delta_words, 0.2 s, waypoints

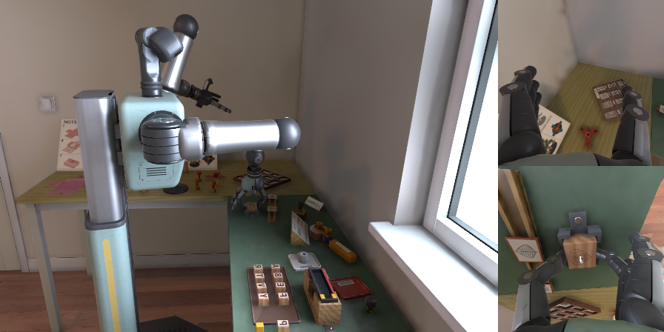R 23 596 1286, -4 98 17, -100 -2 -8, 38, tips 0 -28 144, 23 78 145, 0 27 145, -23 79 145. L -133 235 1701, 75 40 52, 47 23 -85, 126, tips 0 76 145, 23 -74 147, 0 -74 147, -23 -74 147. Base. Camera 627, 1 31 95, 100 -2 0

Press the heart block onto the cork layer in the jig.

R down 4 near 1 tipaway 0 close 1t500499500i500500500m500500501r500500500 L right 1 away 1 B500500500
